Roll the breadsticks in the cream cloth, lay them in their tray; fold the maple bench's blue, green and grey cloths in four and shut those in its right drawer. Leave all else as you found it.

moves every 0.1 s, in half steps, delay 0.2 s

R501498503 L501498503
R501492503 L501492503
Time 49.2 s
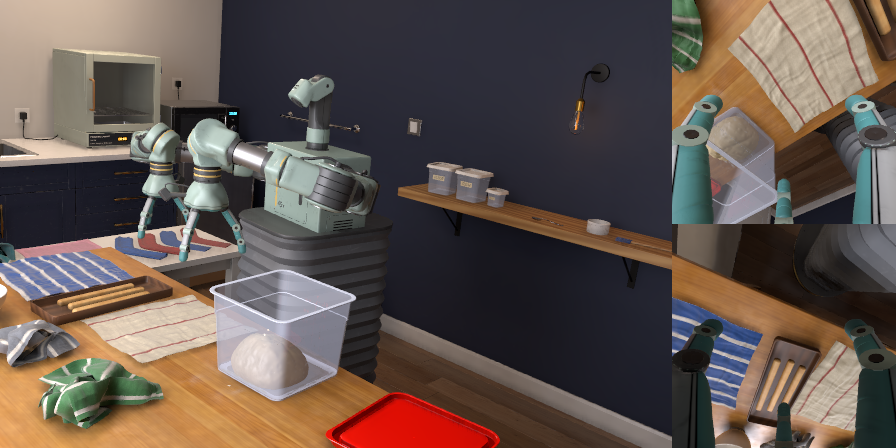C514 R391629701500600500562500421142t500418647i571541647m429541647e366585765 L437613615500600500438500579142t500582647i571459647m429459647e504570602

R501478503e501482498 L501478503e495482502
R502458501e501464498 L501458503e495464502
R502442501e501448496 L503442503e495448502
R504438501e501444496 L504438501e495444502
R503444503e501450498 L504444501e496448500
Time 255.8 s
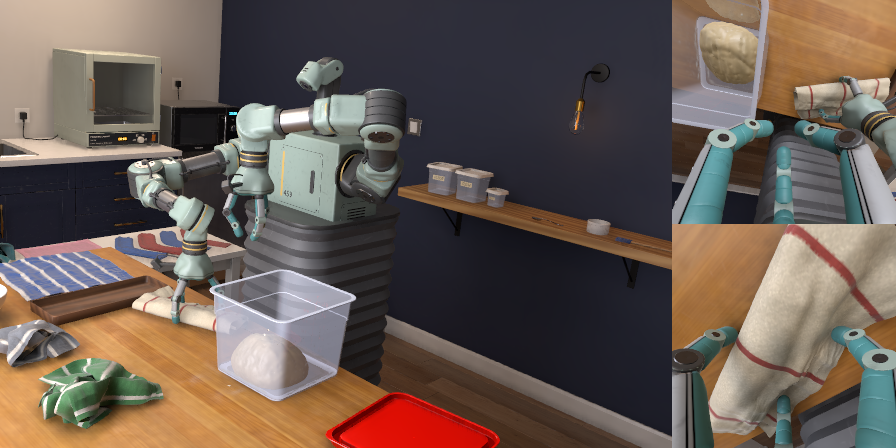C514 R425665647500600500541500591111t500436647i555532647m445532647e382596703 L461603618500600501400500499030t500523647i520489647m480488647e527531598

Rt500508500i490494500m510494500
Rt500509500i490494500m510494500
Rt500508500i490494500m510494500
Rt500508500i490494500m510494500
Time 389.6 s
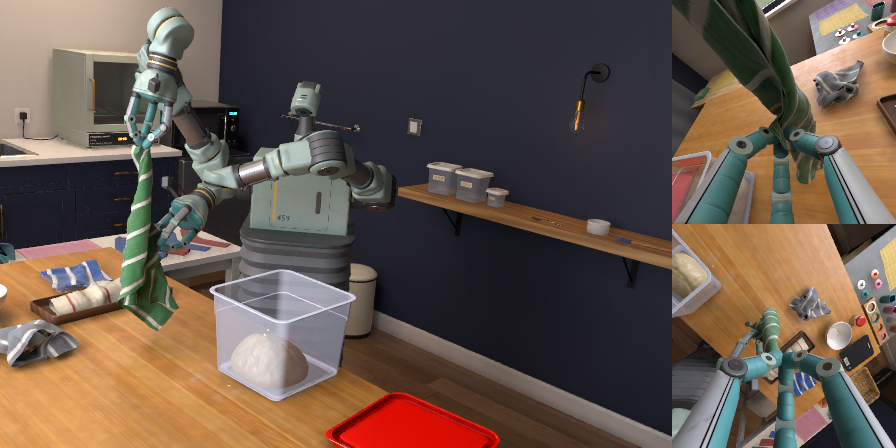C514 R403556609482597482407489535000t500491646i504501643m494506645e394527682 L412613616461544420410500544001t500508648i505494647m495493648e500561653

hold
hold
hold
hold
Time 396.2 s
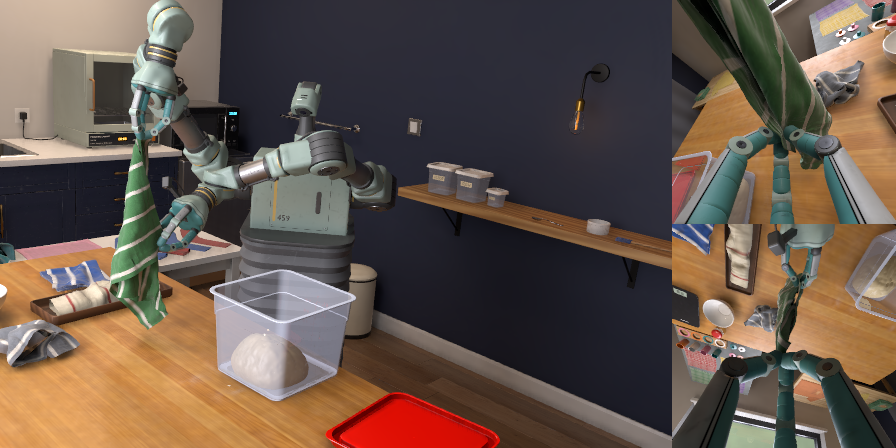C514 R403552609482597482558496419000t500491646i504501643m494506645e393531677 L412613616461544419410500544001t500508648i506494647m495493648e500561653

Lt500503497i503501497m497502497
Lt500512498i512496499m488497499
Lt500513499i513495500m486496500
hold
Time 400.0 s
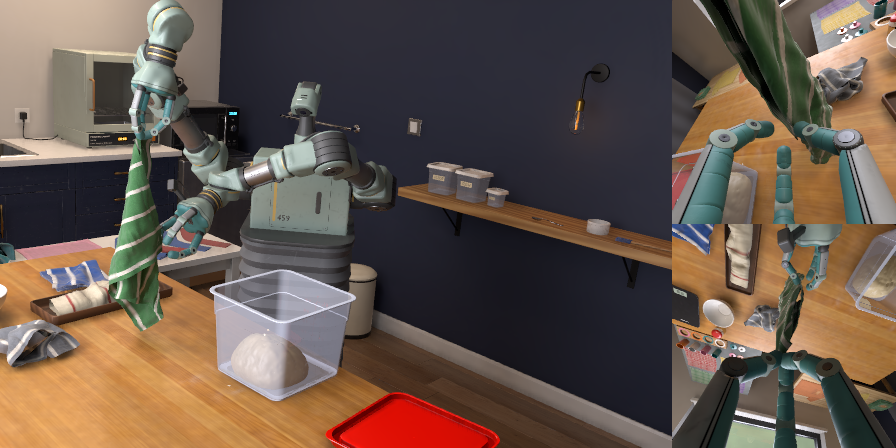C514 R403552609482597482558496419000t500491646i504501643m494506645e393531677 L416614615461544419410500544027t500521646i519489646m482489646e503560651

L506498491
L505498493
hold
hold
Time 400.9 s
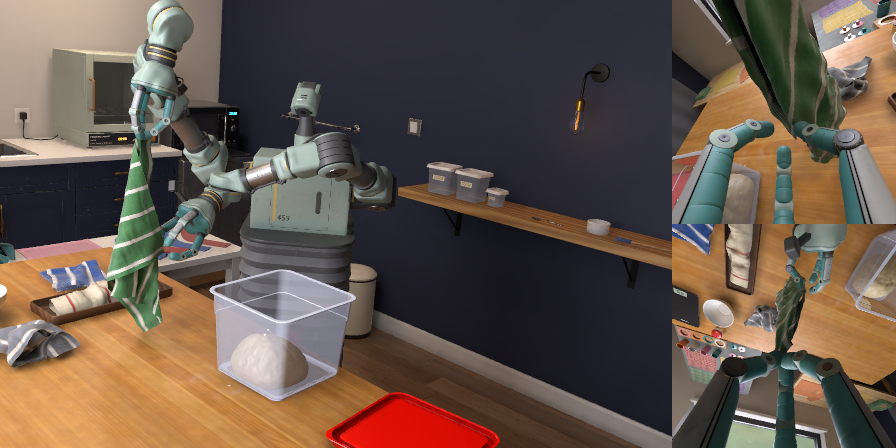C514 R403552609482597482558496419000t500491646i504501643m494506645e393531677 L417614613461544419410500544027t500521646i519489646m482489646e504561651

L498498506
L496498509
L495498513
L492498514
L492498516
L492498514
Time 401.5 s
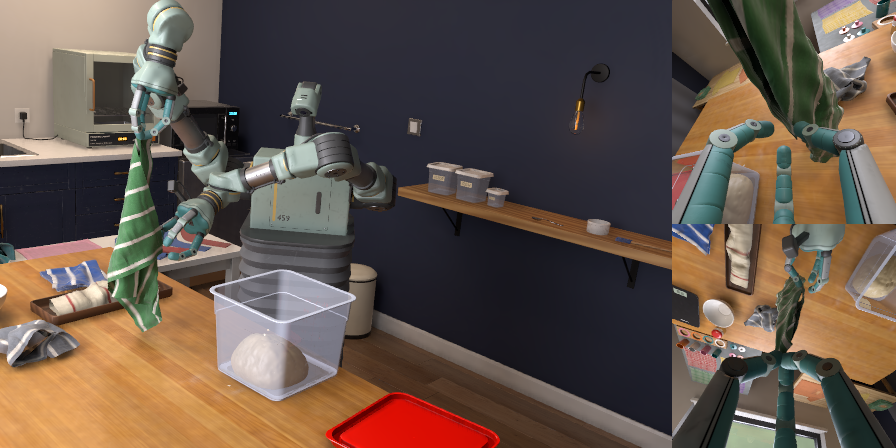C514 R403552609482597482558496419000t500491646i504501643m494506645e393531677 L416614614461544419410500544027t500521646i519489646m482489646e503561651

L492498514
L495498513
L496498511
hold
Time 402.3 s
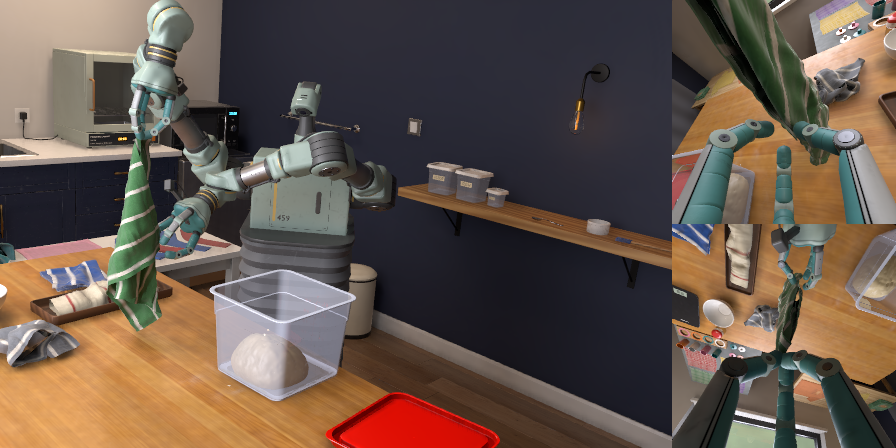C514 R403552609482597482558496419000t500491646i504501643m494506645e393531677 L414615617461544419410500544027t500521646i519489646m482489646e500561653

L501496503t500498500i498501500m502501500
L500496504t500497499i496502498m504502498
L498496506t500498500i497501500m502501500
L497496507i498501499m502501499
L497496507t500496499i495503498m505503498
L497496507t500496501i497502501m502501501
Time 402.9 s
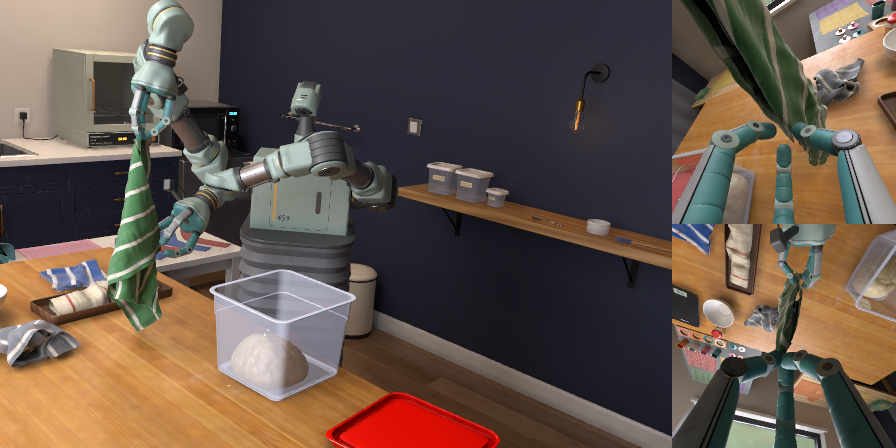C514 R403552609482597482558496419000t500491646i504501643m494506645e393531677 L413615617461544419410500544021t500519646i516491646m484491646e500561653

L498496506
L498496506t500497501i499501502m501501502
L498496506t500495500i496502500m503502501
L497496507t500494500i495503500m504502500
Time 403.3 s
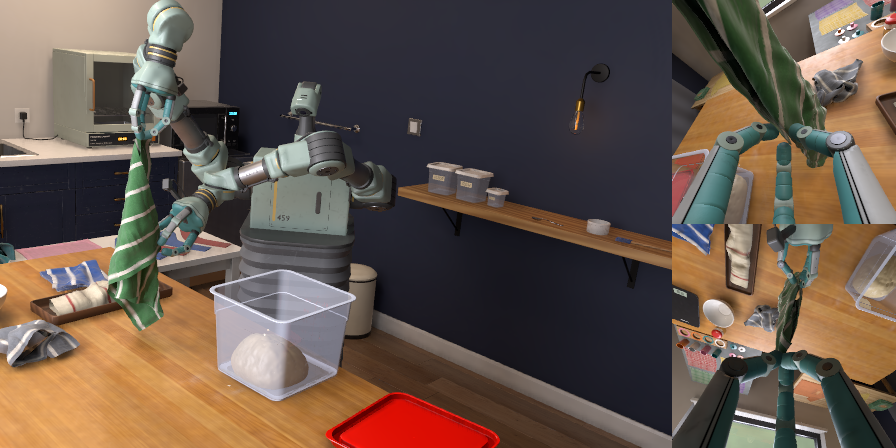C514 R403552609482597482558496419000t500491646i504501643m494506645e393531677 L412615618461544419410500544014t500515647i513493647m486492647e499561653

L497496507t500495500i495503500m505503500
L497496507t500495500i495503500m505503500
Lt500494500i495503500m505503500
Lt500493499i494504499m506504499
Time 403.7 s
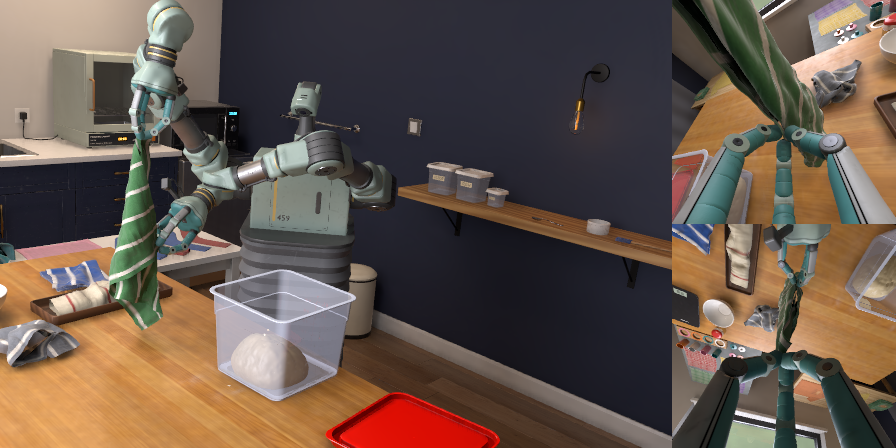C514 R403552609482597482558496419000t500491646i504501643m494506645e393531677 L411614618461544419410500544005t500509648i509495648m490494648e498561654

Lt500496498i492505498m507504498
Li496503497m508505498
Lt500493497i493505496m505504497
Lt500488495i488508493m510506494
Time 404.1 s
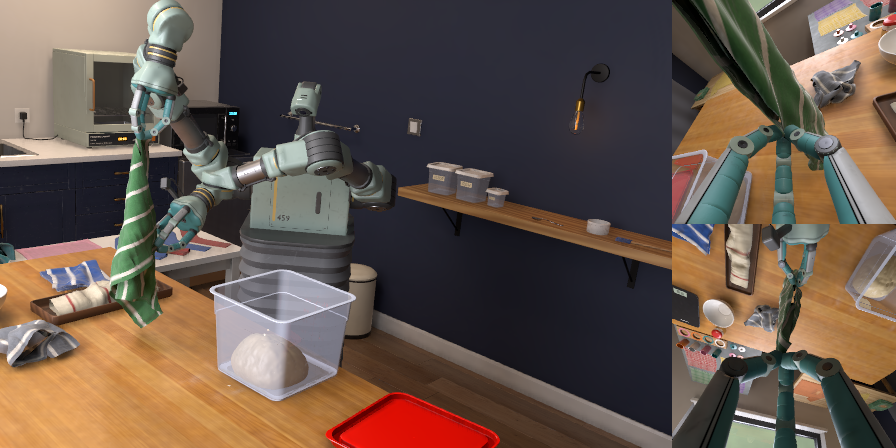C514 R403552609482597482558496419000t500491646i504501643m494506645e393531677 L411614619461544419410500544002t500510649i508495649m494496649e498561654

Lt500484492i483511489m514509489
Lt500483491i482513487m516510488
hold
hold
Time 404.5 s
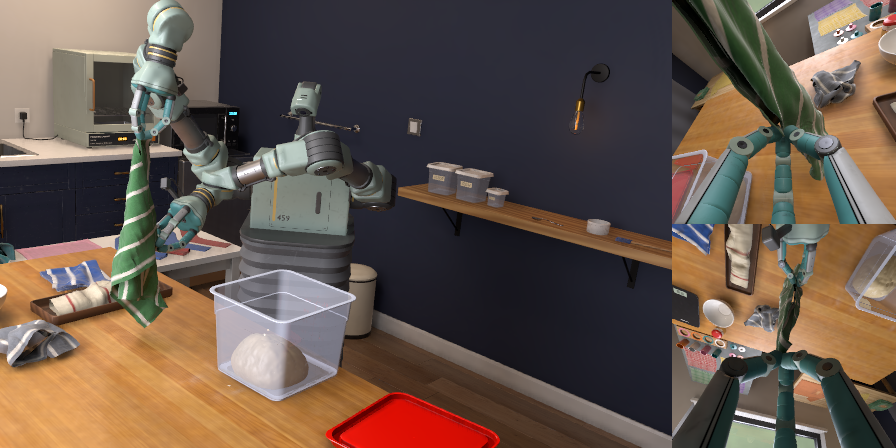C514 R403552609482597482558496419000t500491646i504501643m494506645e393531677 L411614619461544419410500544000t500508648i507493649m495495648e498561654

Li482513488
hold
hold
hold
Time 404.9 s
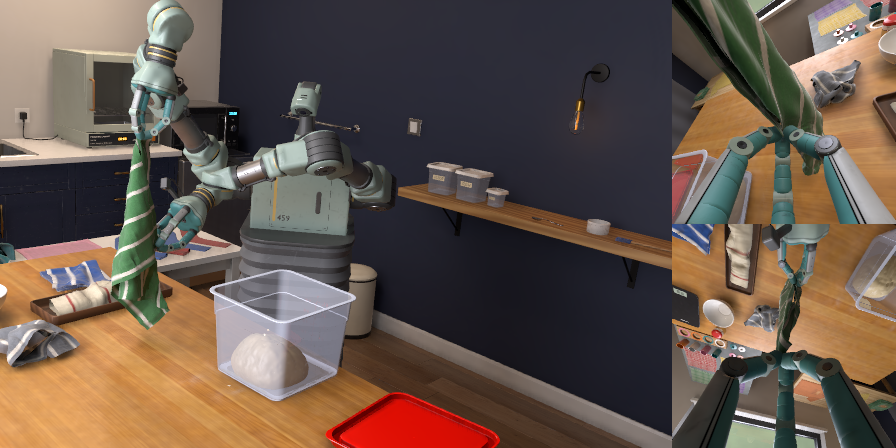C514 R403552609482597482558496419000t500491646i504501643m494506645e393531677 L411614619461544419410500544000t500508648i507493649m495495647e498561654

hold
hold
hold
hold
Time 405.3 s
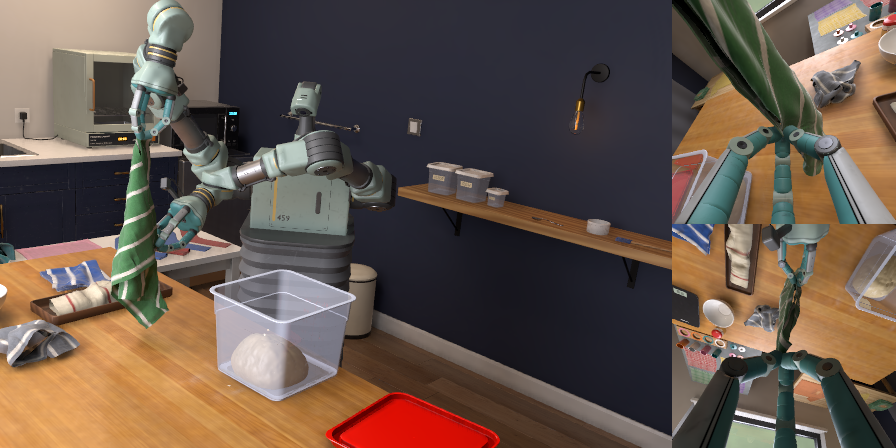C514 R403552609482597482558496419000t500491646i504501643m494506645e393531677 L411614619461544419410500544000t500508648i507493649m495495647e498561654

hold
hold
hold
hold
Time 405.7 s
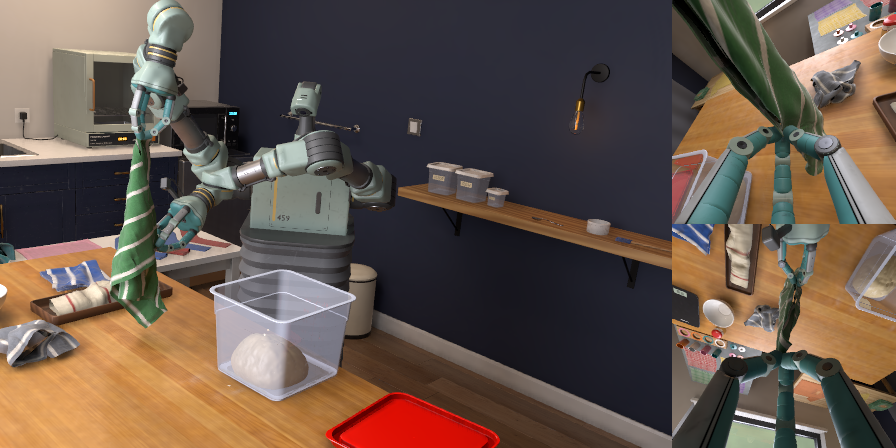C514 R403552609482597482558496419000t500491646i504501643m494506645e393531677 L411614619461544419410500544000t500508648i507493649m495495647e498561654

hold
hold
hold
hold
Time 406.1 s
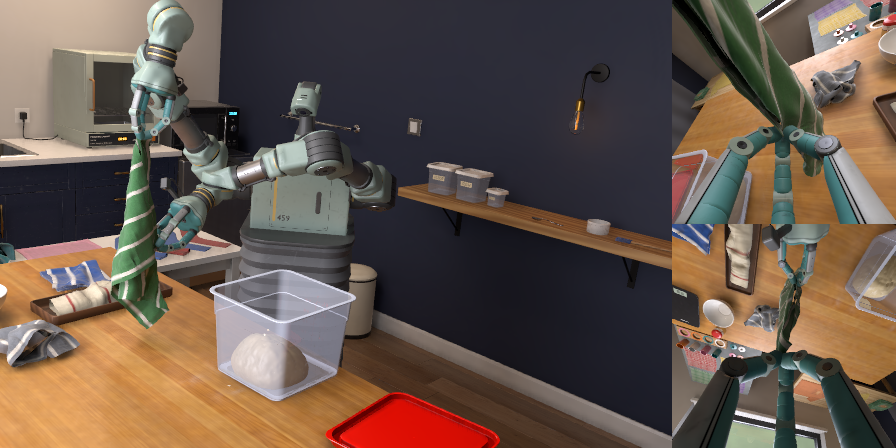C514 R403552609482597482558496419000t500491646i504501643m494506645e393531677 L411614619461544419410500544000t500508648i507493649m495495647e498561654

hold
hold
hold
L505496504503500499500
L509494506
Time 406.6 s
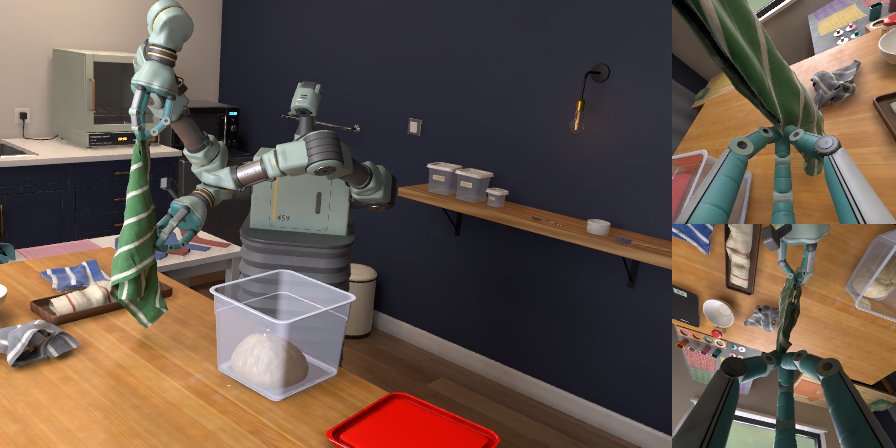C514 R403552609482597482558496419000t500491646i504501643m494506645e393531677 L411614619461544419410500544000t500508648i507493649m495495647e498561654

L514490508506500496500e514502491
L519490512509502495500
L523488513511502494500
L525488514511502494500
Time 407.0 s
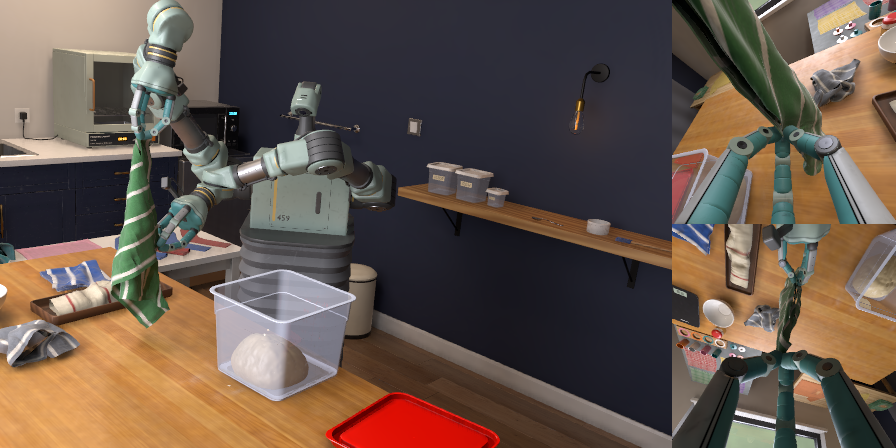C514 R403552609482597482558496419000t500491646i504501643m494506645e393531677 L412614619461546420410500544000t500508648i507493649m495495647e500560653

L525486514511502494500
L525486514511502494500
L523486513509502493500
L521488513509502495500
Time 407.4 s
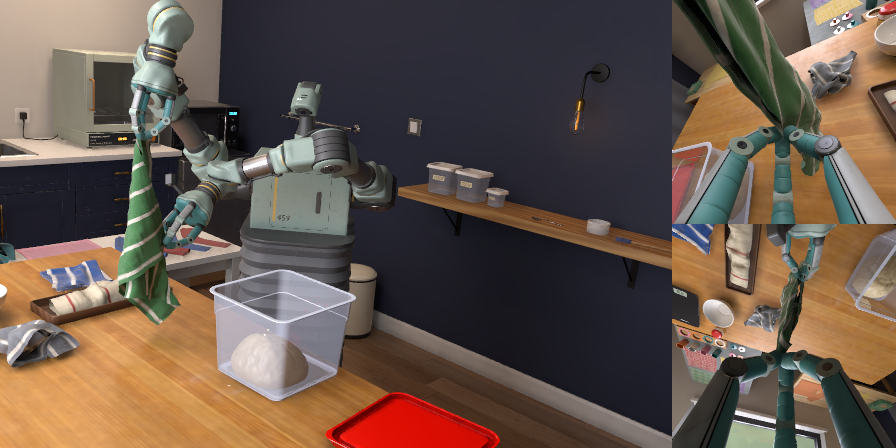C514 R403552609482597482558496419000t500491646i504501643m494506645e393531677 L415613621462553424411501545000t500508648i507493649m495495647e504558652

L518490509509502495500
L516492508
hold
L507496505
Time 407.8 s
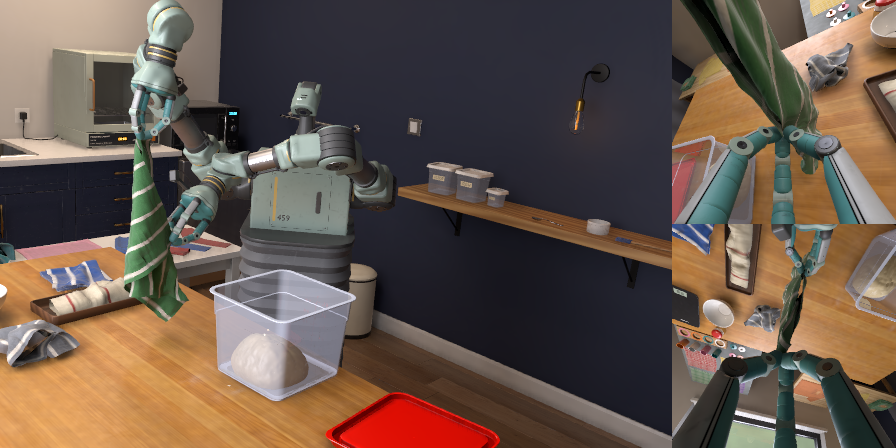C514 R403552609482597482558496419000t500491646i504501643m494506645e393531677 L418611623463558427411501546000t500508648i507493649m495495647e506557652

hold
hold
hold
hold
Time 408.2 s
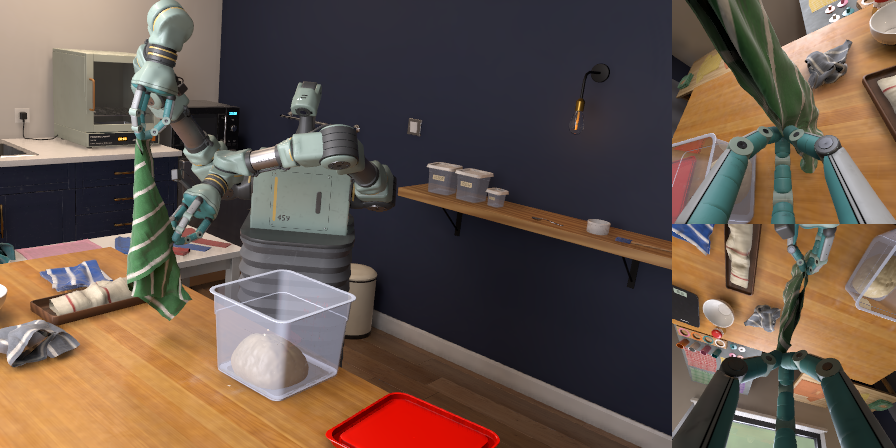C514 R403552609482597482558496419000t500491646i504501643m494506645e393531677 L419611623463559428411501546000t500508648i507493649m495495647e507556652

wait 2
Lt500486492i484512488m513510490
Lt500495495i493507493m504504494
Lt500509498i507499497m491497498
Lt500515499i513495499m485493500
Lt500515500i514494500m484493502
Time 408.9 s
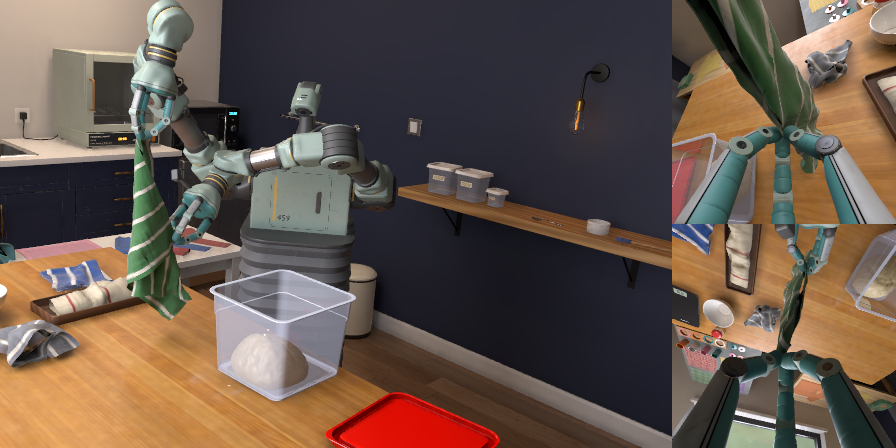C514 R403552609482597482558496419000t500491646i504501643m494506645e393531677 L419611623463559428411501546001t500509647i507493647m495495646e507556652

Lt500508500i509495500m491495501
Li504498500
hold
hold
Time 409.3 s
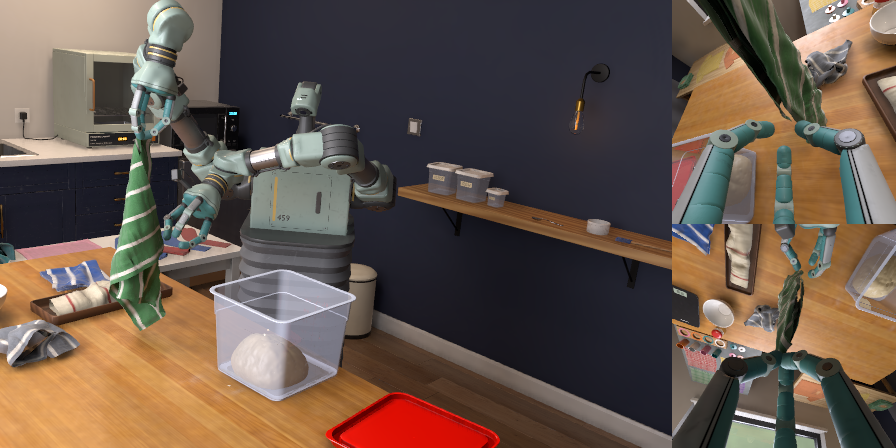C514 R403552609482597482558496419000t500491646i504501643m494506645e393531677 L419611623463559428411501546030t500523646i519489646m480489647e507556652

hold
hold
hold
hold
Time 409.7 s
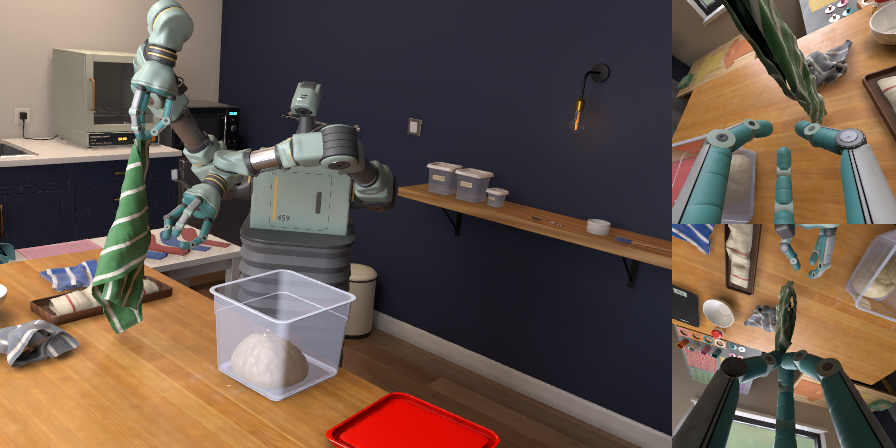C514 R403552609482597482558496419000t500491646i504501643m494506645e393531677 L419611623463559428411501546031t500523646i520488646m480488646e507556652

hold
hold
hold
hold
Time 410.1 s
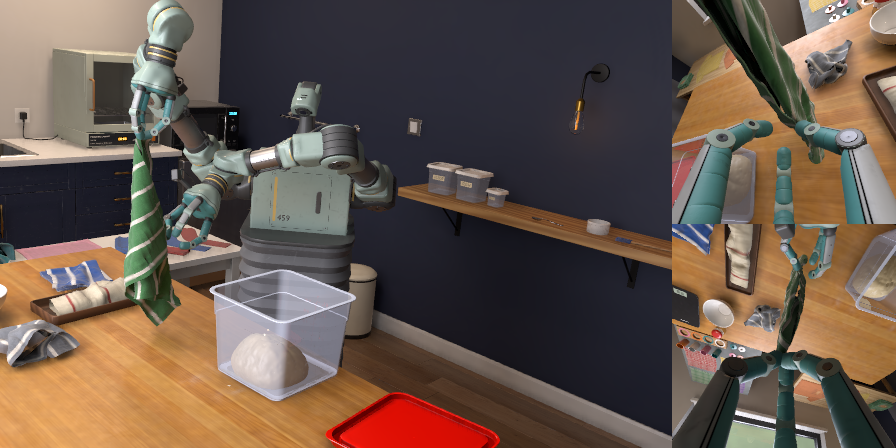C514 R403552609482597482558496419000t500491646i504501643m494506645e393531677 L419611623463559428411501546031t500523646i520488646m480488646e507556652

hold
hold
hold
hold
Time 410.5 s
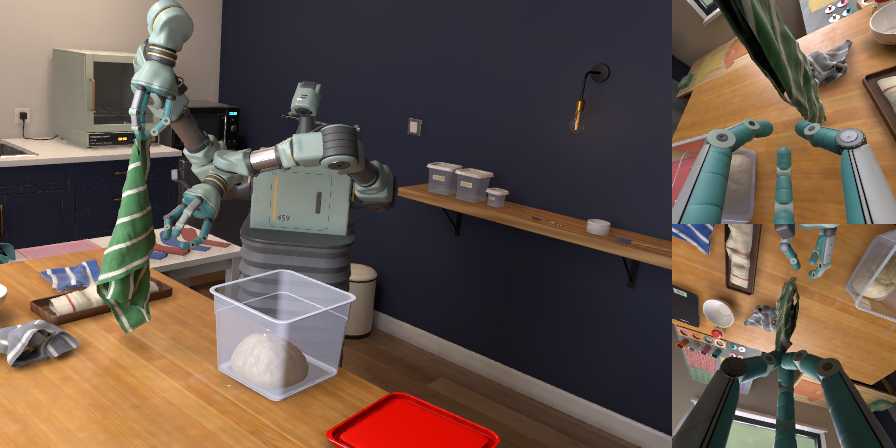C514 R403552609482597482558496419000t500491646i504501643m494506645e393531677 L419611623463559428411501546031t500523646i520488646m480488646e507556652

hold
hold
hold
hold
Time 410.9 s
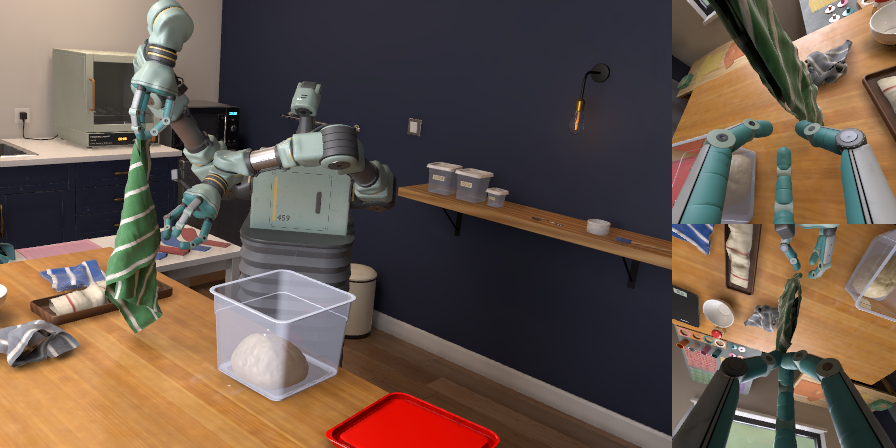C514 R403552609482597482558496419000t500491646i504501643m494506645e393531677 L419611623463559428411501546031t500523646i520488646m480488646e507556652

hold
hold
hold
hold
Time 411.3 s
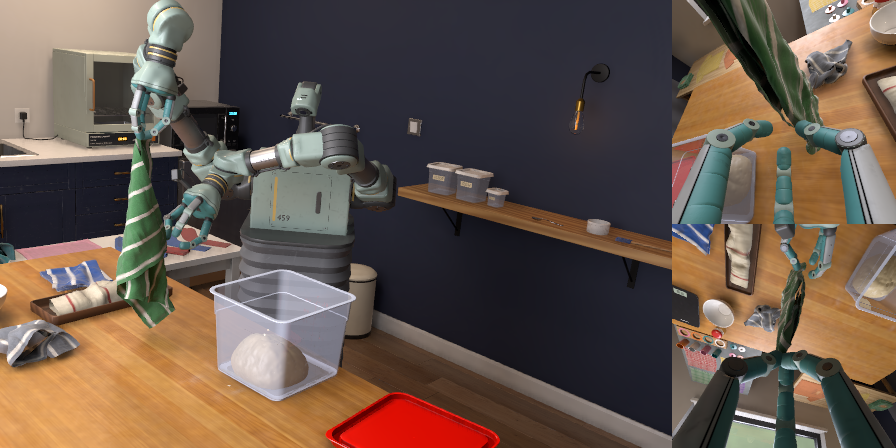C514 R403552609482597482558496419000t500491646i504501643m494506645e393531677 L419611623463559428411501546031t500523646i520488646m480488646e507556652

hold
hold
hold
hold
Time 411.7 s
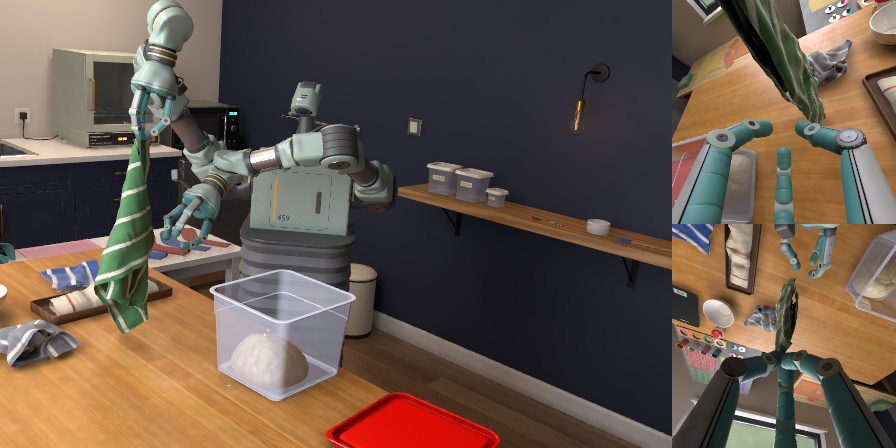C514 R403552609482597482558496419000t500491646i504501643m494506645e393531677 L419611623463559428411501546031t500523646i520488646m480488646e507556652

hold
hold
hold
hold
